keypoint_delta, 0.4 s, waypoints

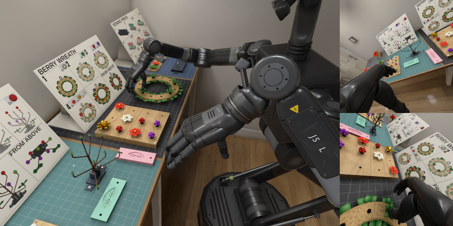R -149 576 943, 0 100 0, -79 0 -61, 42, tips 15 18 124, 24 75 125, 7 75 125, -9 40 66, -21 40 59. L 68 362 329, 0 100 0, 100 0 4, 96, tips 15 12 123, 21 -106 124, 4 -106 125, -13 -107 122, -28 -104 102. Base. Camera 633, 1 61 80, 100 -2 0

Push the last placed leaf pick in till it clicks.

R502519500496500497504500501t500501500i500500500m500499500r500500500l500500499 L502500499 B499500500
